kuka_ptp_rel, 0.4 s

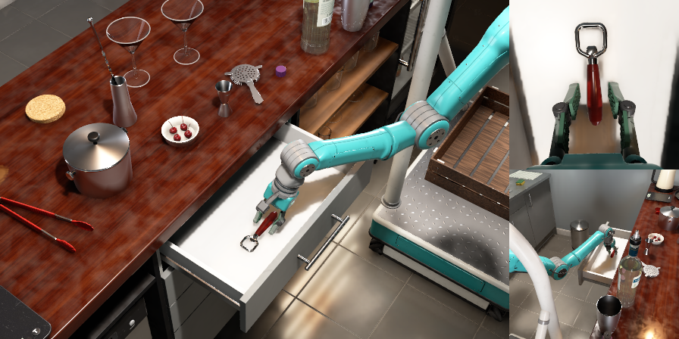R joints 25 38 67 -3 -85 -28, 1001 -347 783, 29 -20 -94, 0 -98 21, 40. Camera 1880 252 2187, -54 -39 -75, -59 81 0

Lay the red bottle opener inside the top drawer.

PTP_REL {A1 -0.48, A2 0.99, A3 4.73, A4 -0.16, A5 -5.72, A6 0.15}
GRIP(40.2)
